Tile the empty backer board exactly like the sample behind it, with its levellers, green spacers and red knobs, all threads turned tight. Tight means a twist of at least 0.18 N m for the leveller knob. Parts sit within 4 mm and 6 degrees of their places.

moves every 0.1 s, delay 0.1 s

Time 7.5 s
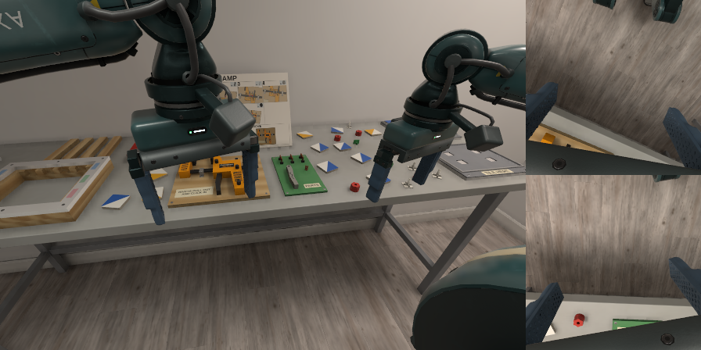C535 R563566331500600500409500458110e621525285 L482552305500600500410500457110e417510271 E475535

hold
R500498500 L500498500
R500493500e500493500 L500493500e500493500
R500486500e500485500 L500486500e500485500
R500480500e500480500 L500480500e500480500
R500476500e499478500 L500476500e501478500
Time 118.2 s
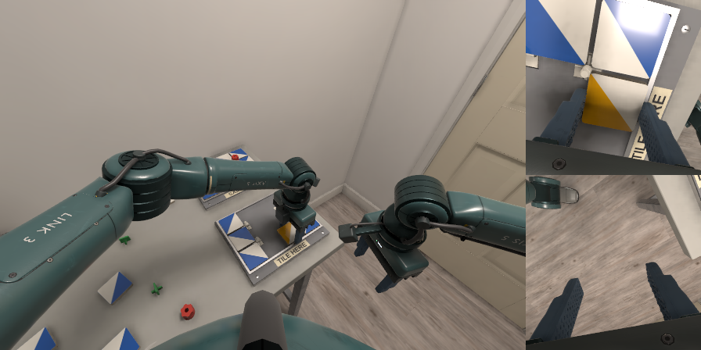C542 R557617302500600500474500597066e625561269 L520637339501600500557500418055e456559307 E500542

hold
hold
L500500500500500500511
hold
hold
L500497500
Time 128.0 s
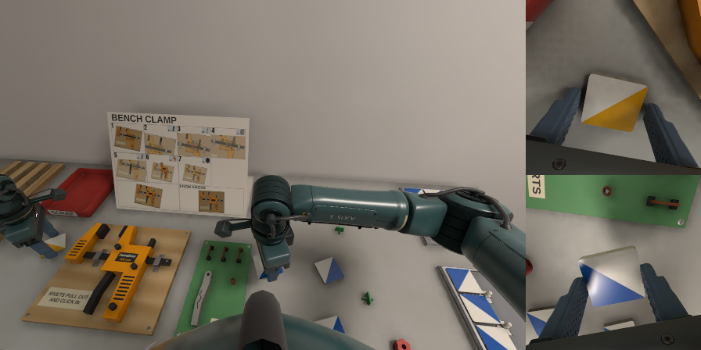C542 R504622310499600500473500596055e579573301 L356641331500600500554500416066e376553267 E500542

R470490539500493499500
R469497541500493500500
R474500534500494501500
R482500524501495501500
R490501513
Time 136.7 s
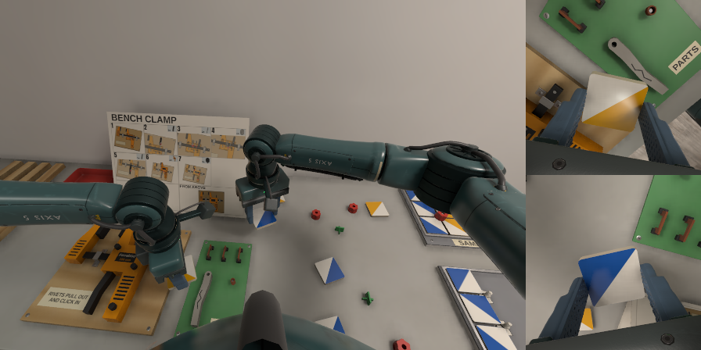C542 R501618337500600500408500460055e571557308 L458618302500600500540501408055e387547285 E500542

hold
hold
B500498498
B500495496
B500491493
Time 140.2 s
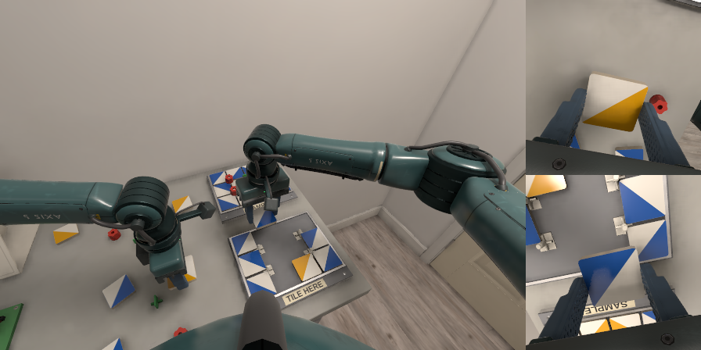C542 R502617337500600500408500460055e571557308 L458617302500600500540500408055e387547285 E500542

hold
hold
hold
R500502500
R504515500
R507527499500501500500
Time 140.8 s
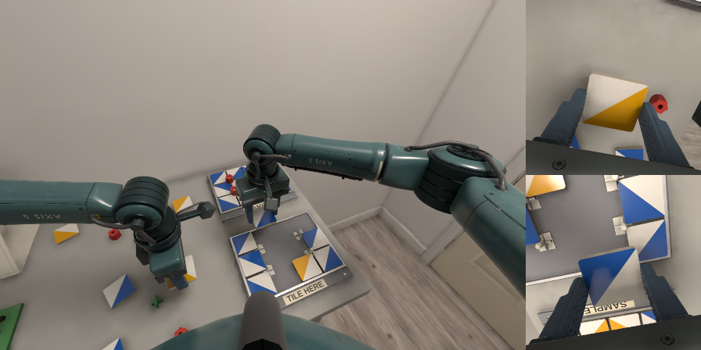C542 R502618337500600500408500460055e571557308 L458617302500600500540500408055e387547285 E500542

R505527499
R503521500501501500500
R501512500
R501507500
hold
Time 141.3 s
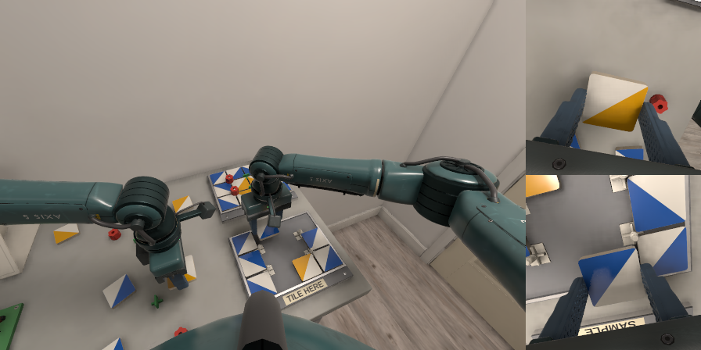C542 R504630337500600500408500461055e572563307 L458617302500600500540500408055e387547285 E500542

hold
hold
R499505500499501500500
R499511500
R499514499
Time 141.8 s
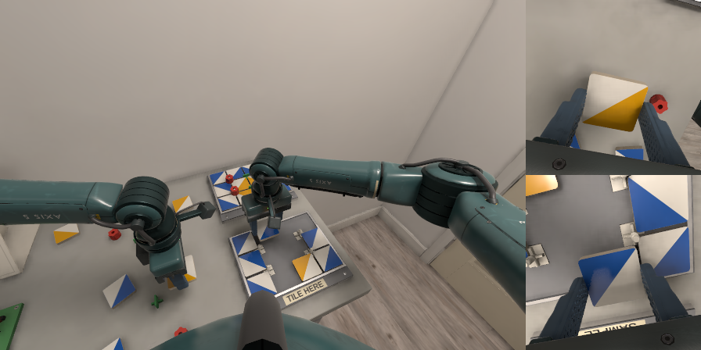C542 R504631337500600500407500462055e571563307 L458617302500600500540500408055e387547285 E500542

R500512499
R500509500
R499507501
R499505500
R500504500
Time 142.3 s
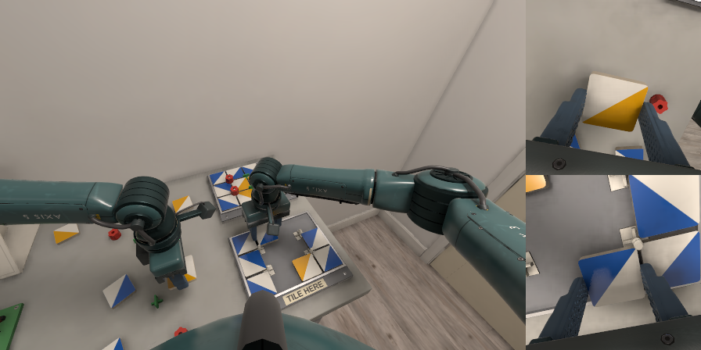C542 R503637337500600500407500462055e570566306 L458617302500600500540500408055e387547285 E500542

hold
hold
hold
R500500500500500500511
hold
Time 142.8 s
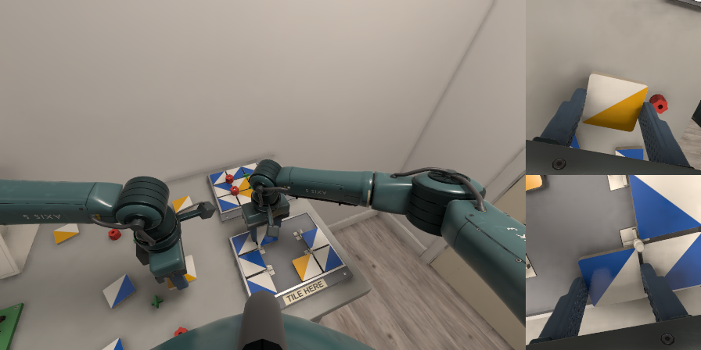C542 R503639337500600500407500462055e570567306 L458617302500600500540500408055e387547285 E500542

hold
R500496500
R500480500
R502462500 L503500501
R510454503500502500500 L517500507
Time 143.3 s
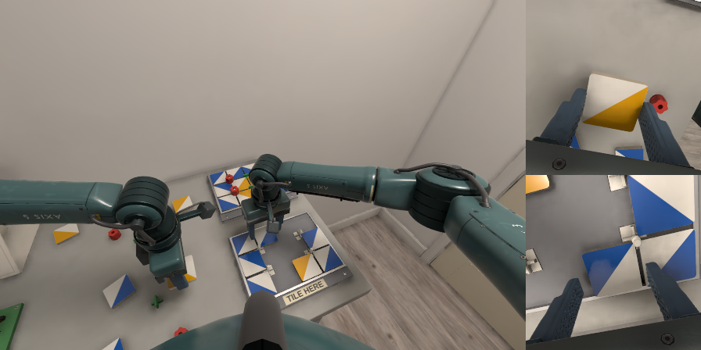C542 R504632337500600500407500462066e571565306 L458617302500600500540500408055e387547285 E500542

R522458507500506499500 L533501513
R538473514500510500500 L544502518
R550491518499513500500 L547502519
R555498519499515500500 L549502520
R554500518500515500500 L549502519500501499500e547503523
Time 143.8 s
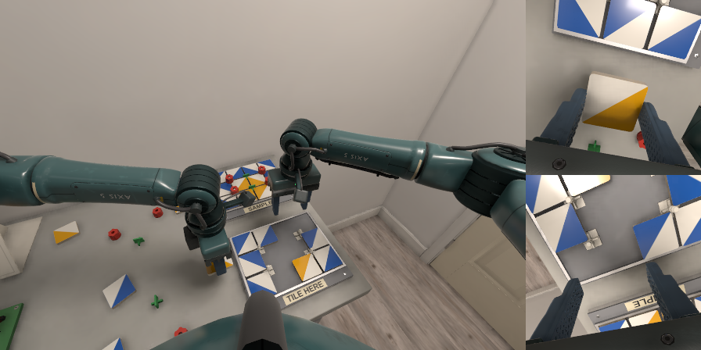C542 R522617343500600500402500479066e584556305 L479618311499600500540500408055e404550298 E500542

R554501519500515500500 L549502520
R555501520500515500500 L549502521
R554500519500514500500 L548502520
R554500519500514499500 L548502520
R554500519500515499500 L547505519
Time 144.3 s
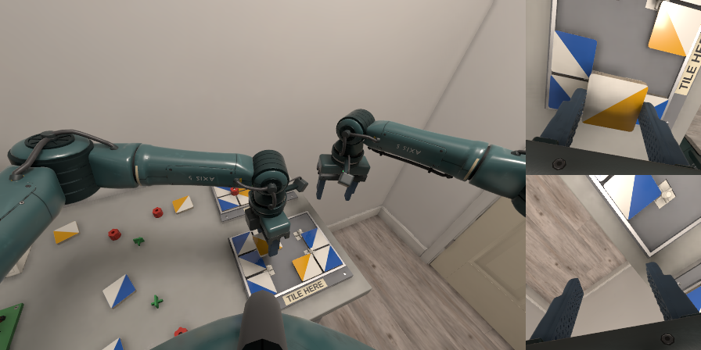C542 R553617354500600499400500507066e600554298 L506620322500600500539500408055e431552308 E500542

R552500517500515500500 L544508518
R543500508500512500500 L530515513
R530500499500508499500 L514521506
R514499497501504499500 L503518502
R504499499 L500510501
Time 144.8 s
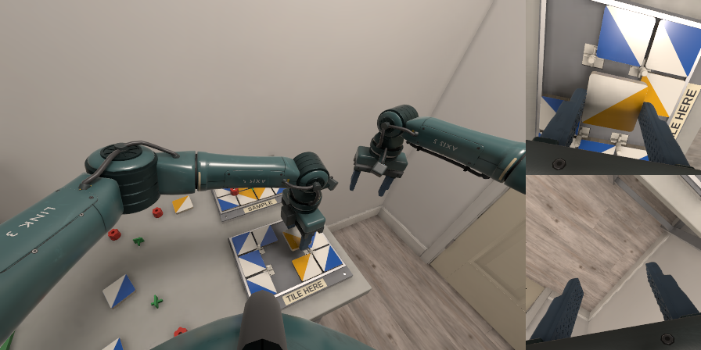C542 R576617359500600499404500529066e608553293 L522627329500600500539500408055e452557308 E500542

R500500500500500500500 L499504501
hold
hold
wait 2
L500507500
L500514500
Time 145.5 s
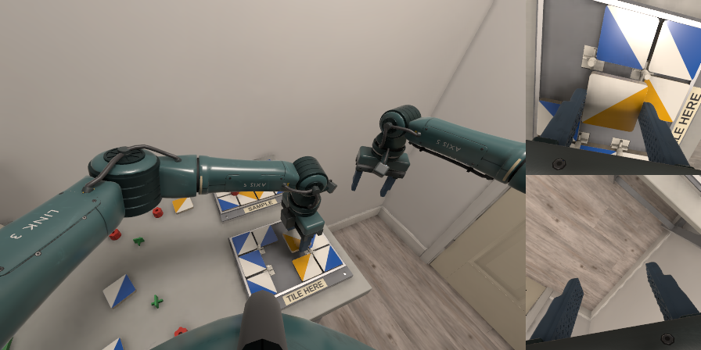C542 R576617358500600500404500529066e609553292 L522629329500600500539500408055e452558308 E500542

L500515499
L500512499
L500510500
L500507500
L500505500
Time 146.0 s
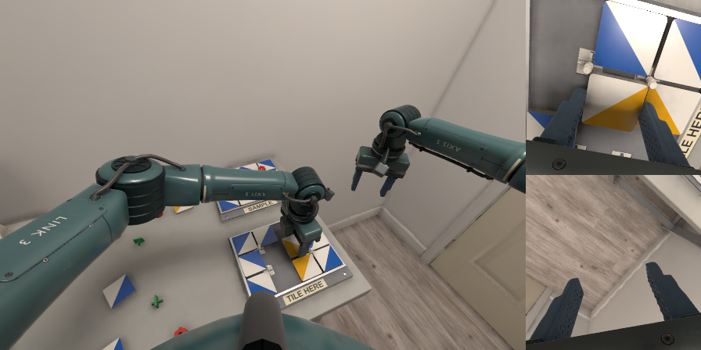C542 R576617358500600500404500529066e609553292 L522636329500600500539500408055e454562307 E500542

L500503500
L500502500
hold
hold
hold
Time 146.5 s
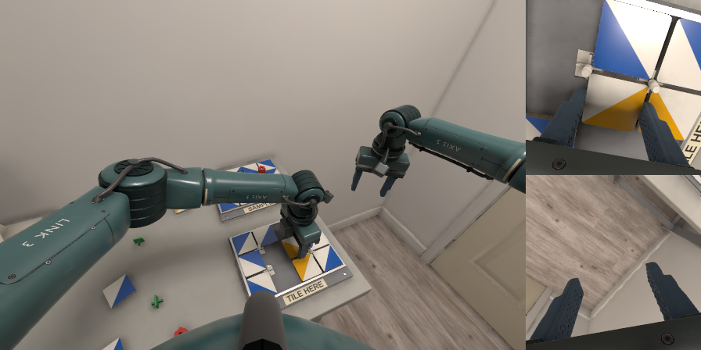C542 R576617358500600500404500529066e609553292 L522637329500600500539500408055e454563307 E500542

R492501504 L500500500500500500511
R485501507
R488501506
L500497500
R500500500 L500482500
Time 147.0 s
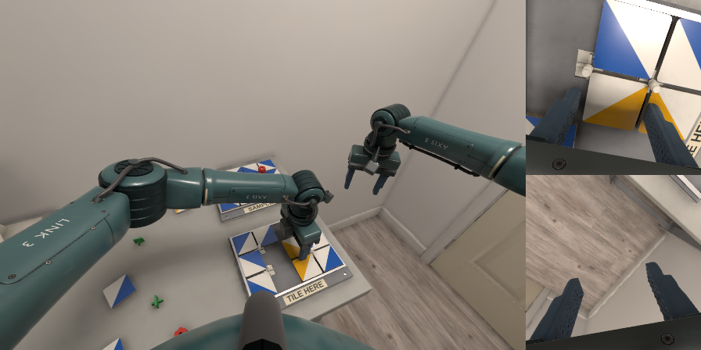C542 R571618361500600500404500529066e605554294 L522637329500600500539500408066e454563307 E500542

L499466499
L494459494500504500500
L489459487499508500500
L480473475499515500500
L472489465500521500500
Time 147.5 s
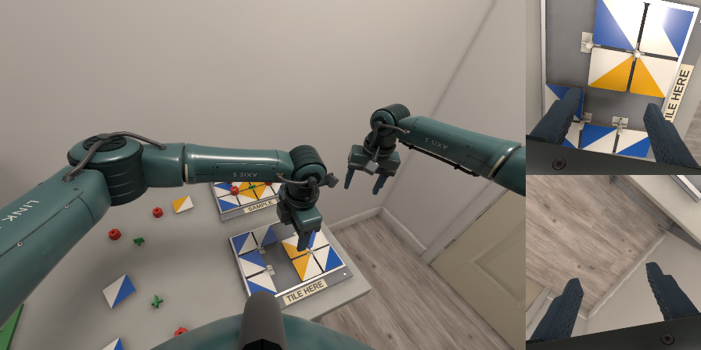C542 R571618361500600500404500529066e605554294 L519619325501600500531500405066e448554309 E500542

L467498461500524500500
L468500462500523501500
L475501469500519501500
L482501477499514500500
L490501487499508500500
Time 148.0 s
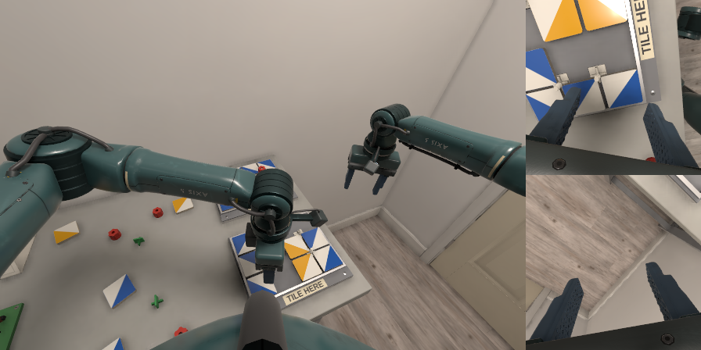C542 R571618361500600500404500529066e605554294 L503617306500600501491501400066e431550309 E500542

hold
hold
hold
hold
L500500500 B500501506
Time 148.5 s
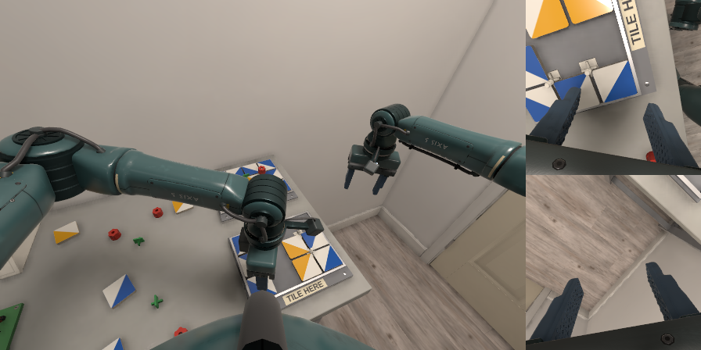C542 R571618361500600500404500529066e605554294 L502618304500600500487500401066e428550308 E500542

B500502516
B500503527
B500505538
B499506548
B499507557
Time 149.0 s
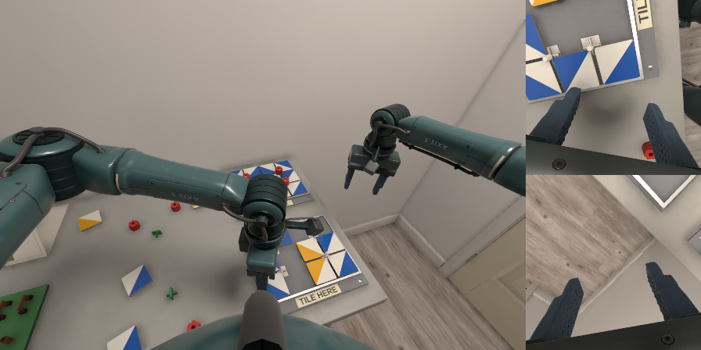C542 R571618361500600500404500529066e607554292 L502618304500600500487500401066e430550310 E500542

B499508564
B499509570
B499509572
B499509575
B499510577
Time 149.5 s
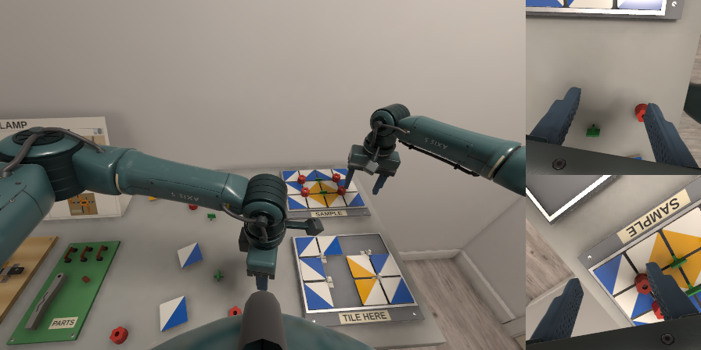C542 R571618361500600500404500529066e608554291 L502618304500600500487500401066e431550310 E500542

B499510575
B499509572
B499508569
B499508563
B499507555
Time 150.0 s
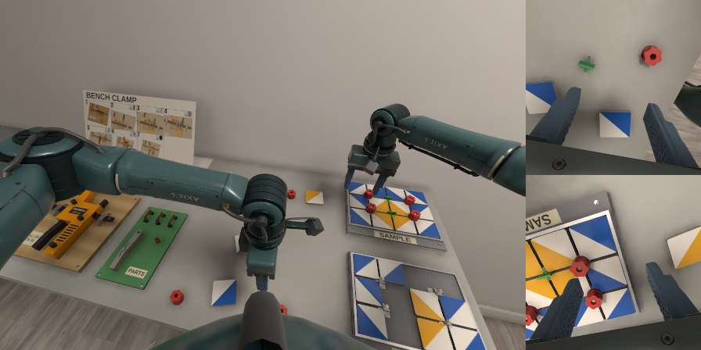C542 R571618361500600500404500529066e607554292 L502618304500600500487500401066e431550310 E500542

B499506547
B500504537
B500503527
B500502515
hold
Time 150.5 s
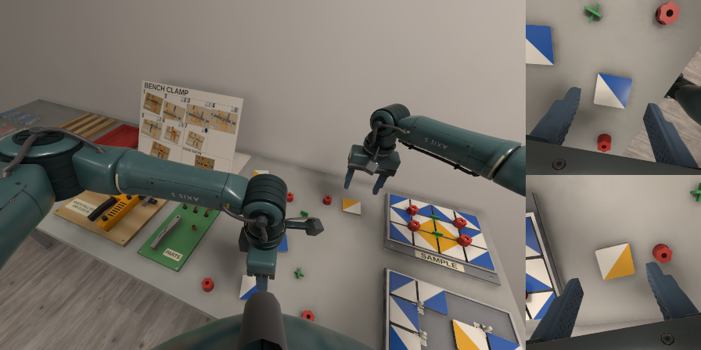C542 R571618361500600500404500529066e606554294 L502618304500600500487500401066e429550309 E500542

hold
hold
hold
hold
R505514507 L490513500500499500500
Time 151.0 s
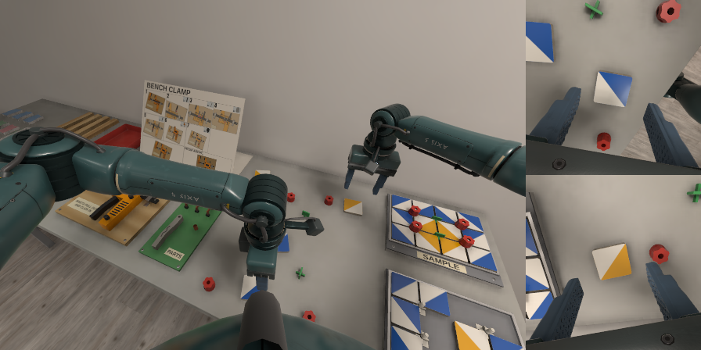C542 R571618361500600500404500529066e605554294 L502618304500600500487500401066e428550308 E500542

R510530514 L482527500500498500500
R507540513 L484538500500498500500
R504543507 L490542500500498500500
R502538503 L496537499
R500529501 L499527499
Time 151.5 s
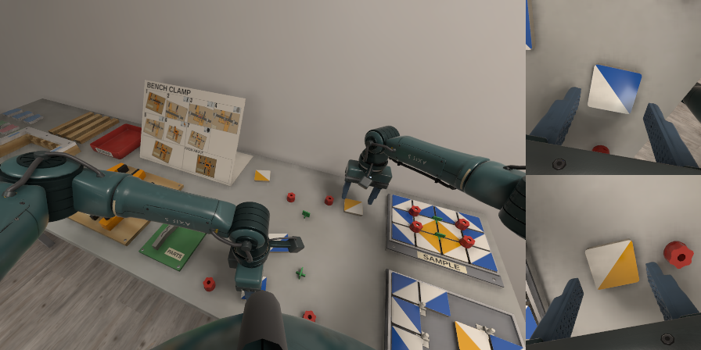C542 R575636365500600499404501529066e599561297 L495635303500600500490500400066e424558305 E500542

R499518500 L500517500
R500509500 L500509500
hold
R500501500
hold
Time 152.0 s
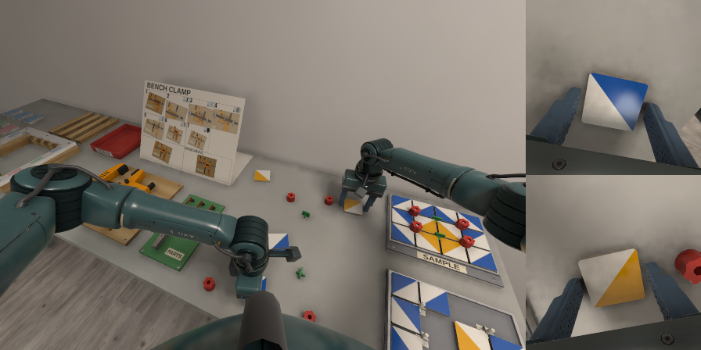C542 R575643365500600500404500529066e596565297 L495642303500600500490500400066e424563304 E500542

hold
R500500500501500501460 L500500500500499500460
R500499500501500501460 L500500500500499500460
R500500500500500500460 L500500500500500500460
R500500500500500500460 L500500500500500500460
R500500500500500500490 L500500500500500500490
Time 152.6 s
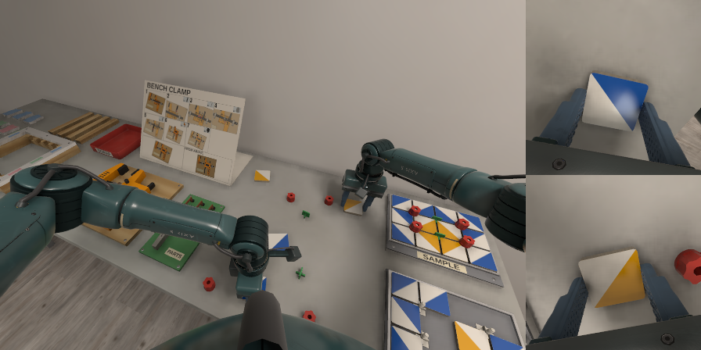C542 R575643365500600500404500529055e596565297 L495642303500600500491500400055e424563304 E500542

R500496500500500500490 L500497500500500500490
R500480500500500500490 L500479500500500500490
R500461500 L500460502500499500500
R498448497500501500500 L497450505500492500500
R492448492499503500500 L493451510500483500500
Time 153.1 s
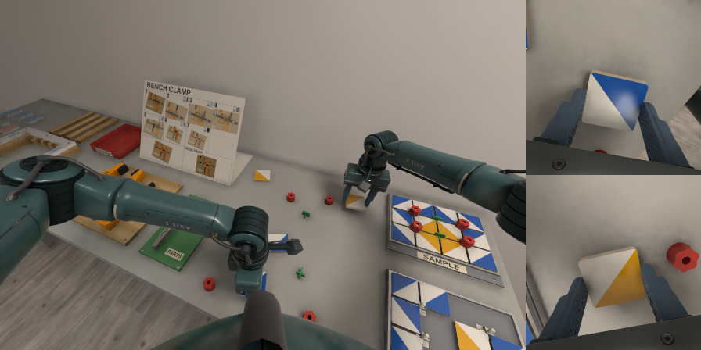C542 R575634365500600501404499529055e599561296 L495633304500600500492500400055e423558305 E500542

R478463481499507500500 L490467518499470500500e487482499
R464482470499512500500 L487486525499460501500e487493497
R458494465500514500500 L485496528500456501500e489500496
R456498464500515500500 L485500527500455500500e490500496
R454500462499515501500 L485500527500454500500
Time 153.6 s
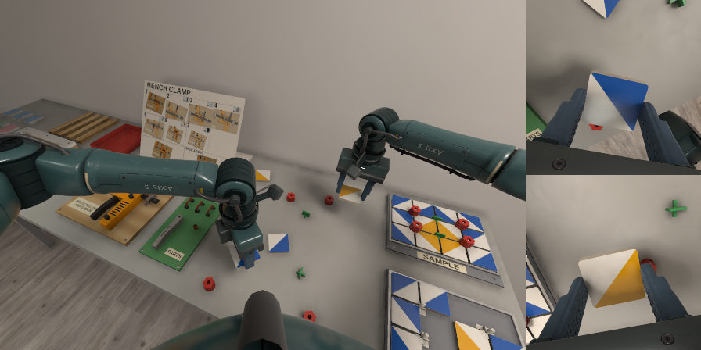C542 R561617354500600501410500544055e606554294 L489617314500600500550500413055e416551304 E500542

R454501463499515501500 L485500528500455500500
R455501463499515500500 L485501528500455500500
R456501463499515500500 L486500527501455501500
R455500463499515501500 L486500527501455501500
R455500463500515501500 L486500527500456500500
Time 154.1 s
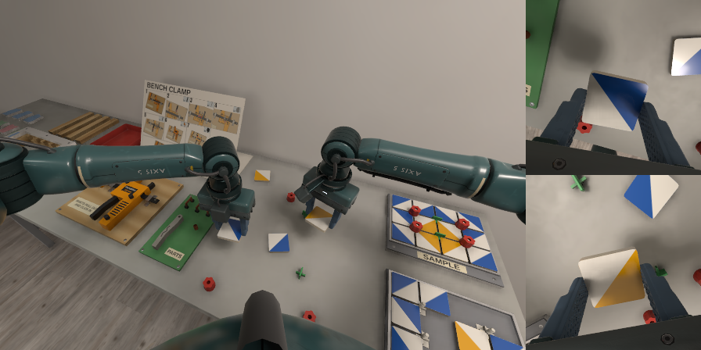C542 R536617333500600501426500568055e601558296 L481617329500600500598500483055e412552303 E500542

R455500463500515500500 L487500522500464500500
R456500464499515500500 L491500515500475500500
R456500463499515500500 L496500507500487500500
R457500464500515500500
R464500471500512501500 L500500500
